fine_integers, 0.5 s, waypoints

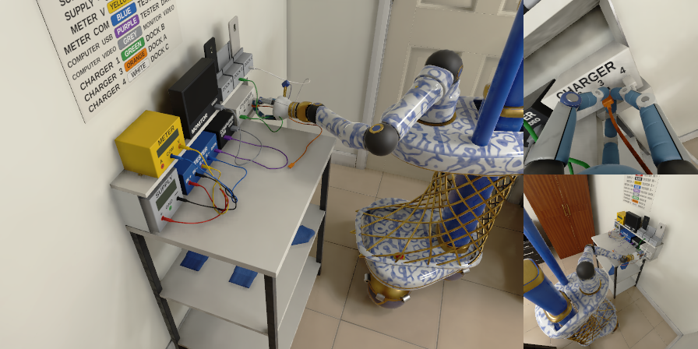R 676 -95 860, 91 -38 -13, -30 -44 -85, 4, tips 0 -11 146, 7 4 145, -9 6 146. Base. Camera 467 1266 1749, 11 -73 -67, -99 -11 -4
67592,-9541,85962,-15892,13671,-17508,361,0,-1079,14568,697,386,14535,-909,556,14607,0,0,0

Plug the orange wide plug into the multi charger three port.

68378,-9826,85753,-15853,13655,-17460,0,0,119,13993,-621,-420,13659,681,-449,13611,2,-8,0
